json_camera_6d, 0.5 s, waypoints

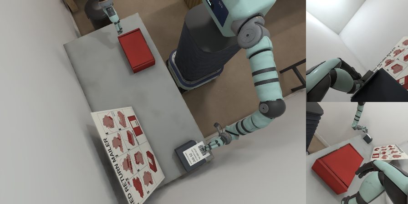R -189 -405 928, 1 19 98, 43 89 -17, 60, tips 13 3 104, 17 76 105, 3 76 105. L 260 234 869, -87 49 8, 15 9 99, 0, tips 13 -36 104, 18 -43 106, 7 -44 105. Base. Camera 1772, 0 -18 -98
{"right": {"position": [-0.189, -0.405, 0.928], "rotation": [0.903, -0.423, 0.078, 0.430, 0.886, -0.175], "gripper": 0.060, "thumb": [0.013, 0.003, 0.104], "index": [0.017, 0.076, 0.105], "middle": [0.003, 0.076, 0.105]}, "left": {"position": [0.260, 0.234, 0.869], "rotation": [-0.476, -0.867, 0.149, 0.146, 0.089, 0.985], "gripper": 0.000, "thumb": [0.013, -0.036, 0.104], "index": [0.018, -0.043, 0.106], "middle": [0.007, -0.044, 0.105]}, "base": [0.000, 0.000, 0.000]}

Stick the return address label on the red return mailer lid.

{"right": {"position": [-0.189, -0.406, 0.927], "rotation": [0.903, -0.423, 0.078, 0.430, 0.886, -0.175], "gripper": 0.060, "thumb": [0.013, 0.002, 0.104], "index": [0.017, 0.075, 0.105], "middle": [0.004, 0.075, 0.105]}, "left": {"position": [0.273, 0.224, 0.859], "rotation": [-0.475, -0.867, 0.150, 0.151, 0.088, 0.985], "gripper": 0.000, "thumb": [0.018, -0.068, 0.084], "index": [0.015, -0.019, 0.092], "middle": [0.004, -0.032, 0.098]}, "base": [0.000, 0.000, 0.000]}
